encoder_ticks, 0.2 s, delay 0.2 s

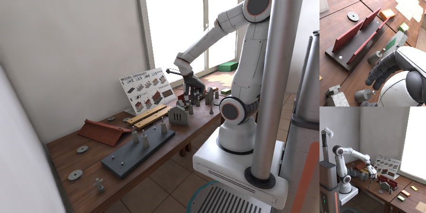R joints 14 -16 136 -50 67 74, 388 -166 878, 0 17 -99, 0 -99 -17, 37, tips 21 36 177, 34 94 178, 9 95 178, -14 57 93, -30 55 85. Torso joints 387. Base. Camera -101 631 1255, 64 -67 -38, -75 -65 -13
2210,1863,3596,1475,2809,2895,37,21,36,177,34,94,178,9,95,178,-14,57,93,-30,55,85,387,0,0,2048

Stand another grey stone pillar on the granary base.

2209,1901,3626,1469,2744,2966,21,21,43,177,34,83,178,9,85,178,-14,57,93,-30,55,85,387,0,0,2048
